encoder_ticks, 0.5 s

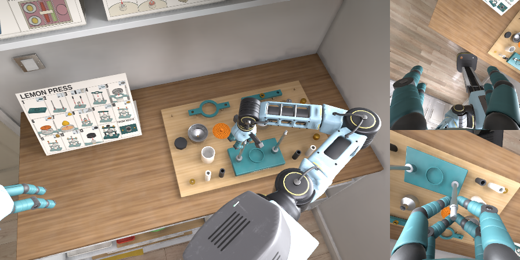R joints 81 99 -93 133 -98 81 134, 320 -367 1048, 0 -1 -100, 16 99 -1, 5, tips 19 -12 129, 19 10 130, -19 4 128, -19 -5 128. L joints 160 35 -129 73 -42 115 -61, 412 261 1467, 0 0 -100, 0 -100 0, 112, tips 19 66 131, 19 -66 131, -19 -66 131, -19 66 131. Torso joints 834. Base. Camera 97 81 2047, 33 -32 -89, -69 -72 0
2970,3177,989,3563,936,2964,3568,5,19,-12,129,19,10,130,-19,4,128,-19,-5,128,3869,2445,584,2875,1573,3359,1356,112,19,66,131,19,-66,131,-19,-66,131,-19,66,131,834,0,0,2048

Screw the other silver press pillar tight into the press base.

2976,3191,982,3555,941,2960,3738,12,19,-16,129,19,14,130,-19,8,128,-19,-9,128,3868,2444,584,2873,1573,3359,1356,112,19,66,131,19,-66,131,-19,-66,131,-19,66,131,834,0,0,2048
